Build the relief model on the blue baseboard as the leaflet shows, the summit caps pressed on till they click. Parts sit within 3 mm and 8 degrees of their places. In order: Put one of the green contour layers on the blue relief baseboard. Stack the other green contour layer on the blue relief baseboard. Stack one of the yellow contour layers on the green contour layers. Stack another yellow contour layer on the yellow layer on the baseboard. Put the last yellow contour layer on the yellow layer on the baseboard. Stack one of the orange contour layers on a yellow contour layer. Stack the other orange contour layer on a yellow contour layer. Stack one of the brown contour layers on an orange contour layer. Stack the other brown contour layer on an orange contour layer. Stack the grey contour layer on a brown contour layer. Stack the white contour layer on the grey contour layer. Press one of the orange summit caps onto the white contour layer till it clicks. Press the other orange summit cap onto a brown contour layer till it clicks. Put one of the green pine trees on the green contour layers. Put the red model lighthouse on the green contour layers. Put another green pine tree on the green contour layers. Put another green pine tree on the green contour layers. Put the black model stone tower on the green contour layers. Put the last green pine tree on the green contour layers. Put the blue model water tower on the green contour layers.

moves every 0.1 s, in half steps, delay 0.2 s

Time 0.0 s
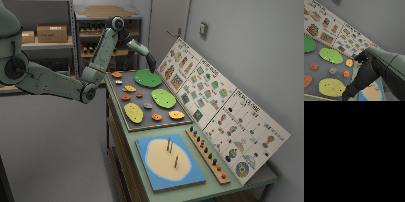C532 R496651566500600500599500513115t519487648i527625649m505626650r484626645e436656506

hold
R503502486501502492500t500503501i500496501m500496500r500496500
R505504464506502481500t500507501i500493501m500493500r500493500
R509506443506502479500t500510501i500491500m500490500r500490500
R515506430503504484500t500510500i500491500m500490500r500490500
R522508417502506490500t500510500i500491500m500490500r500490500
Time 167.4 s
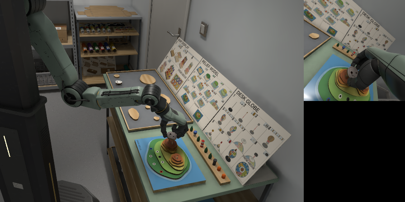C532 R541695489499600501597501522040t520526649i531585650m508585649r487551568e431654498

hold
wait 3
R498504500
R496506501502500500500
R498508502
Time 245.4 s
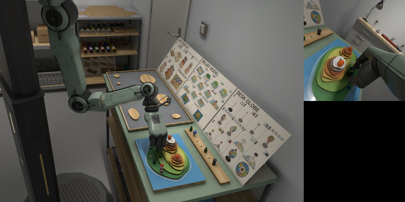C532 R526704481502600495530495405013t519533649i521578650m508551585r486549577e432678520

R555434508
R573450512
R583474515m500500501
R588504517
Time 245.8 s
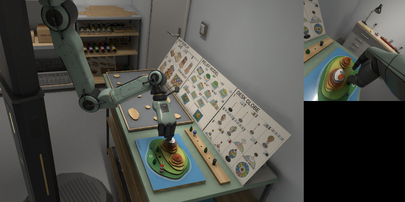C532 R538690483501600495530495405011t520535649i521578650m508552589r486549579e448674519

R591526515
R591534515
R588536517r500500501
R586536516
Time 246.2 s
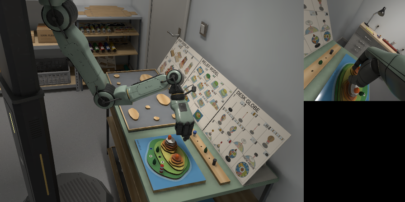C532 R558694487500600495530495405011t520535649i521578650m508552590r486549579e464667520

R585534516
R577530514
R565526510
R553522508
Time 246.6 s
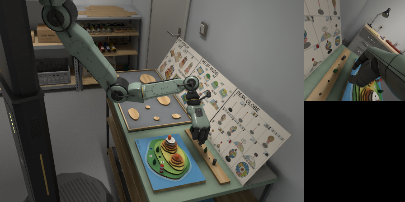C532 R577702490500600495530495405011t520535649i521578650m508552590r486549580e478658521

R539516507
R522510504
hold
hold
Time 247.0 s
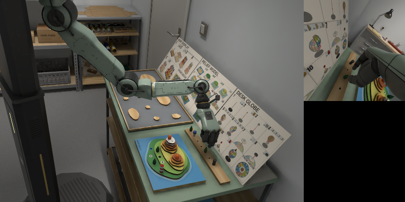C532 R586705492501600495530495405011t520535649i521578650m508552590r486549580e486651522

hold
hold
hold
hold
hold
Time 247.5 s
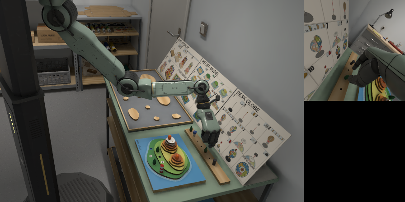C532 R586705492501600495530495405011t520535649i521578650m508552590r486549580e486651522

R498514502
R495532503
R497540504
R500538502
R500532500
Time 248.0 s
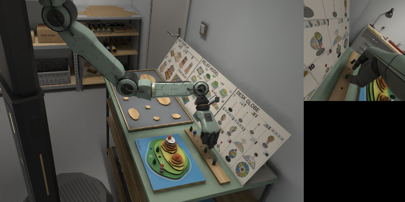C532 R585710492501600495530495405011t520535649i521578650m508552590r486549580e485652522

R498526500
R498514500
hold
hold
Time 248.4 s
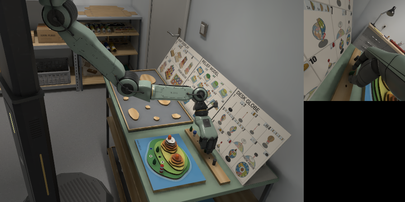C532 R585717492501600495530495405011t520535649i521578650m508552590r486549580e486651522

Rt500502500i500497500
Rt500505500i501494500
Rt500505500i501493500
Rt500505500i501494500
Rt500504500i500497500
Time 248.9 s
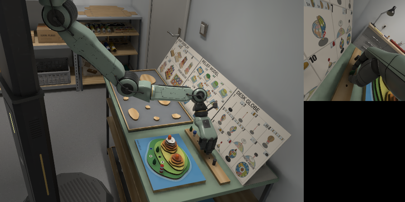C532 R585717492501600495530495405006t520538649i521574651m508552590r486549580e485651522

Rt500504499i500495498m500500499r500500499
Rt501508497i501490496m500500497r500500496
Rt501510497i502489496m500500496
R500498500t501511496i502489496m500500496r500500496
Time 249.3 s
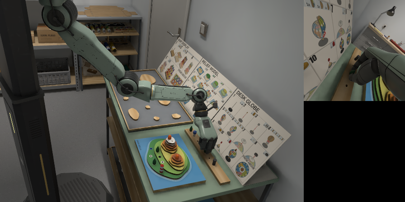C532 R585717492501600495530495405003t520539649i521571650m508552589r486549579e485651522

R498482500t501512496m500500496r500500497
R494466497i502489496m500500496r500500497
R478458490m500500496r500501497
R457458480
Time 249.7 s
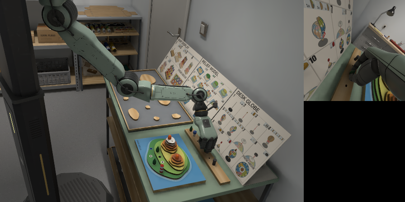C532 R585714492502600495530495405002t520540648i522570650m508553584r486549574e484652522

R438462470m500500496r500501497
R428468462
R418470458m500500497r500501497
R413468455m500501498
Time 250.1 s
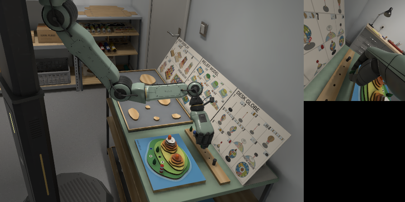C532 R574705487502600495530495405002t520540648i522570650m508553579r486550571e473662519

R409468454
R407468454
R409474454
R411484455
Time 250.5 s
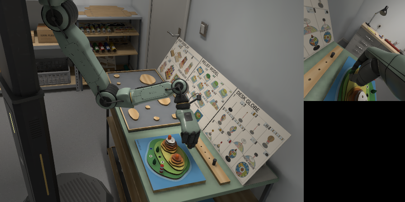C532 R555698477502600495530495405002t520540648i522570650m508554577r486551568e457670516

R424510461
R439536468
R455546477
R470544486
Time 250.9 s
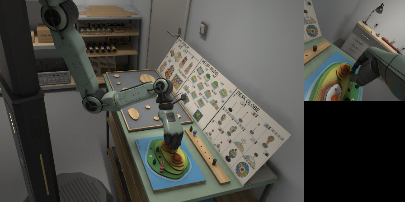C532 R537697468502600495530495405002t520540648i522570650m508554577r486551568e444675515

R483526493
R494510497
hold
hold
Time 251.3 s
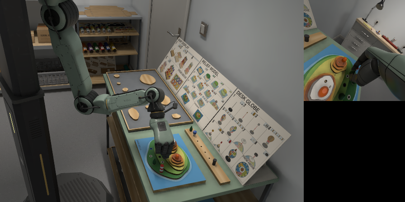C532 R531704465502600495530495405002t520540648i522570650m508554577r486551568e438677516

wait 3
R498502498t502512497m500500499r500501499
R496508497
R496512497
R498512500
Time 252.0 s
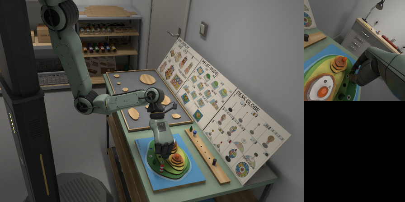C532 R531705464501600495530495405003t520540648i522570650m508554576r486552568e438677516

R500512500
R500512500
R500510500
R500510500
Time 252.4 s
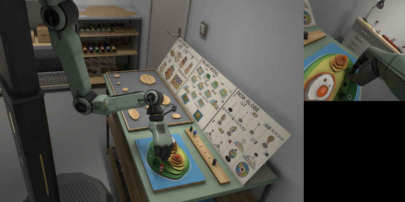C532 R531708464501600495530495405002t520540648i522570650m508554576r486552567e437677516

R500510500
R498508500
hold
hold
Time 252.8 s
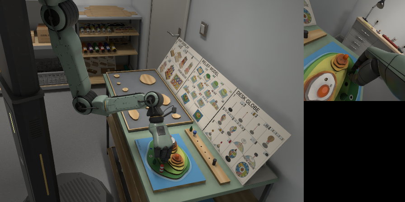C532 R531709464502600495530495405002t520540648i522570650m508554576r486552567e437677516

hold
hold
hold
R500496500
R500486500
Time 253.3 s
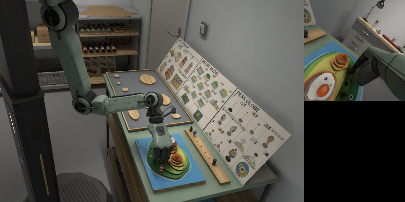C532 R531710464502600495530495405002t520540648i522569650m508554576r486552567e436677516

R502478500
R500476502
R500484502
Rt503512496i501490497
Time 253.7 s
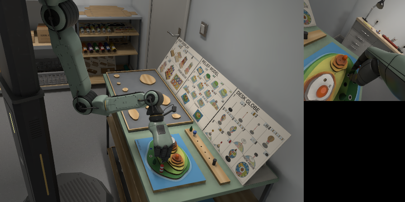C532 R531707464501600495530495405002t520540648i522569650m508554576r486552567e437677516

hold
hold
hold
hold
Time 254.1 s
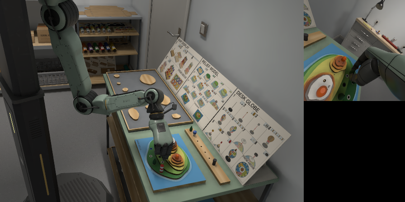C532 R531705464501600495530495405002t520541648i522570650m508554576r486552567e438677516

hold
R500504500
R500508500
R498510500
R498510500
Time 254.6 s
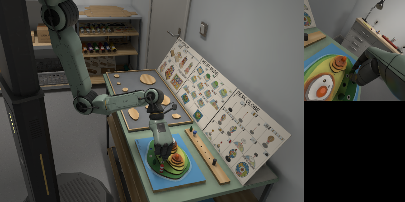C532 R531706464501600495530495405002t521541648i522570650m508554576r486552567e438677516

R500510500
R500510500
R500510500
R500510500
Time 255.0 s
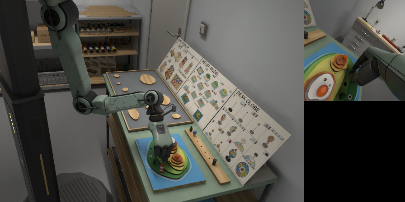C532 R531708464501600495530495405002t521541648i522570650m508554576r486552567e437677516

R500508500
R500506500
hold
R500502500
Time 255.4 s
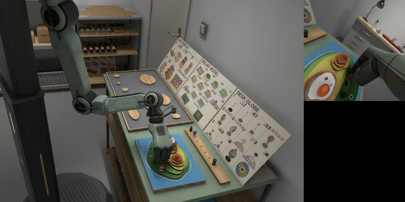C532 R531710464501600495530495405002t521541648i522570650m508554576r486552567e436677516

hold
hold
hold
R500504500t501505498i501494498
R500508500t499500500i500499500
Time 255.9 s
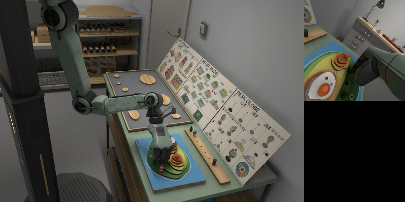C532 R531710464501600495530495405002t521541648i522570650m508554576r486552567e436677516

Rt500499500i500501500
hold
Rt501500500i500501500
Rt501499500i500501500
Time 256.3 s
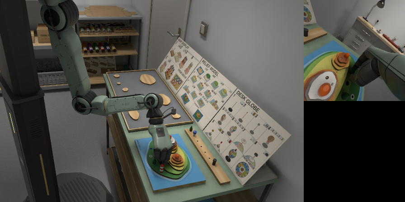C532 R531711464501600495530495405005t520539648i522572650m508554576r486552567e436677516

Rt500496500i499504500
R500498500
R500480500i499504500m500499503r500498503
R502458500m500500505r500497507
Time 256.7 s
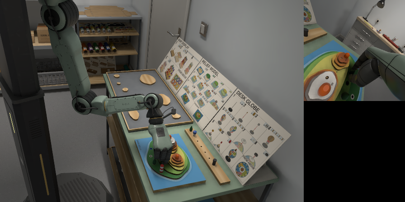C532 R531711464501600495530495405010t520536648i521575650m508554576r486552567e436677516

R514442503500498500500m500497507r500497508
R532438504500496500500t499500501i500501500m500499508r500499507
R562448506500494500500m500501505r500500505
R586466510500494500500m500502504
